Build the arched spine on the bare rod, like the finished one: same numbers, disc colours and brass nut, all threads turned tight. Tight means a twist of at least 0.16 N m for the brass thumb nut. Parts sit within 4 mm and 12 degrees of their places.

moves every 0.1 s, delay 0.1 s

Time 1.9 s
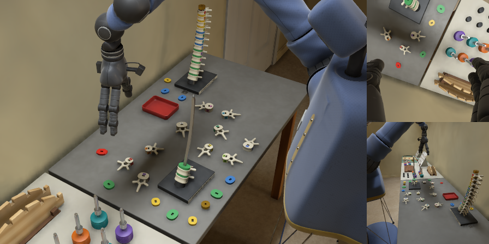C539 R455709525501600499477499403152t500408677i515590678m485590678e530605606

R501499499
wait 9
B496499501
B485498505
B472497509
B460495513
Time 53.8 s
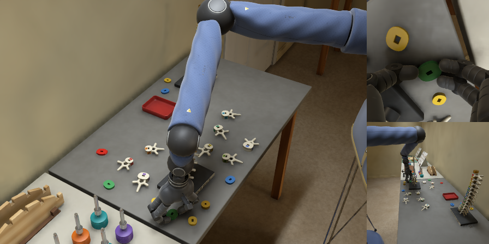C539 R495800502491599511410497457030t500474657i515527659m485526659e529663583

Rt500505499i500496499
R501498499i500495499m500495498
R501491499
R500481500500499501500t500505498
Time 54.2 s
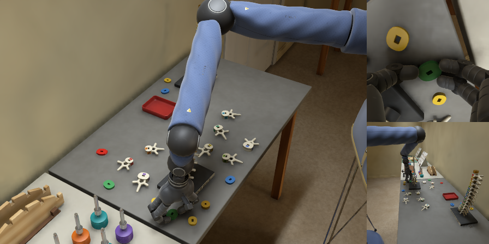C539 R495800501491599511410497457030t500474658i515527659m485526660e529662583

R499466502500497501500
R499454504500493500500e505468511
R495446508500487499500e507462514
R493442512500481499500e510460519
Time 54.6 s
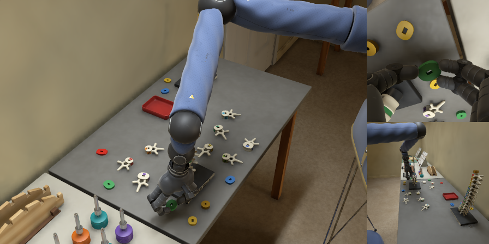C539 R494786503490599510412496452030t500474658i515526660m485526660e531653587

R491441515500478499500e513460522
R491441516501477500500e516458524
R491441516501477500500e517460523
R492441515500477499500e518463523
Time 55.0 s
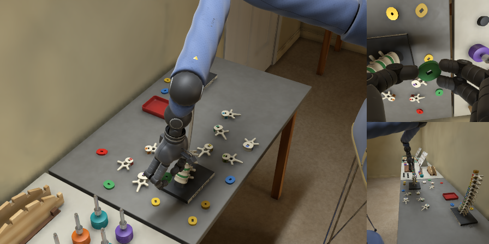C539 R490761509487599506432496427030t500474658i515526660m485526660e537634597

R493443517500477499500e520465524
R496446519500477499500e521467524
R502449521501477499500
R506452523501477500500
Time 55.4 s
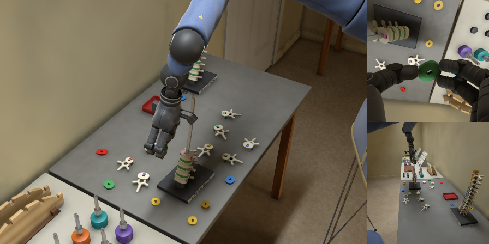C539 R487736517487599501462496408030t500474658i515526660m485526660e547617608

R512458525500478499500
R517464526500479499500e526479531
R521470527501481499500
R525475528501482499500
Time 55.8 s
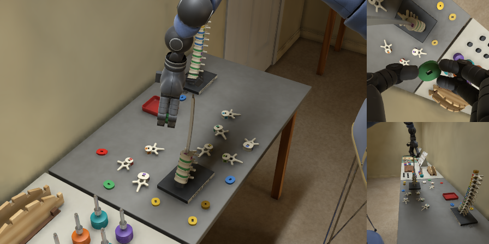C539 R491717528487599496496495400030t500474658i515526660m485526660e559605622

R527479528500483499500
R527482527500484499500
R521486520501488499500
R513491511501493499500e512495512
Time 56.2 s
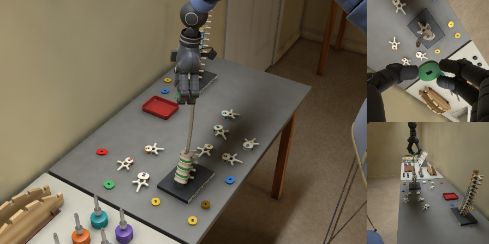C539 R503708541489599493522495403030t500474658i515526660m485526660e571600637

R507495504501496499500
R504497502
hold
hold
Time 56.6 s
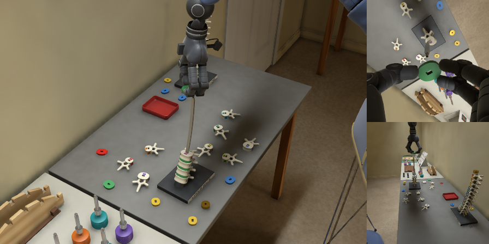C539 R507705544490599493530496405030t500474658i515526660m485526660e575598640

hold
hold
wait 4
R501498498t500506497m500496499
hold
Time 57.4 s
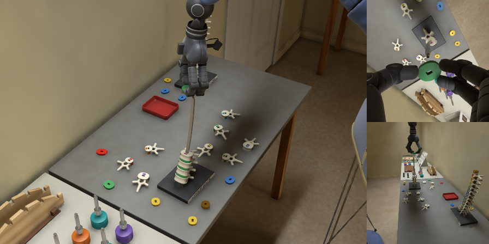C539 R507705545490599493529496405030t500474658i515526660m485526660e575598640

hold
R501499499
hold
R503500500
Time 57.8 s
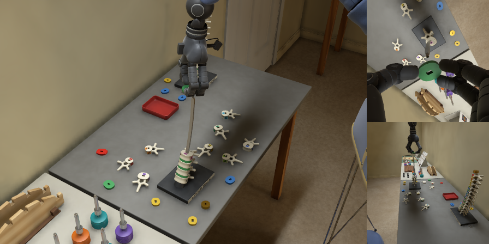C539 R507705545490599493529496405030t500474658i515527660m485526660e575598640

R506501501500501501500
R509503503
R509504503
R507505501500501500500
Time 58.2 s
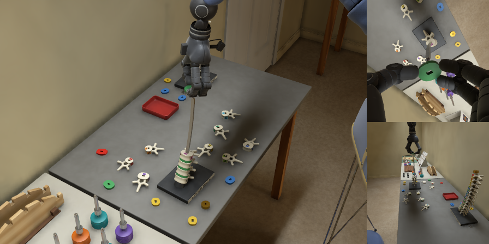C539 R509706546489599493529496404030t500474658i515527660m485526660e576599642

R504505500
R502505499
R501505499
R501505499
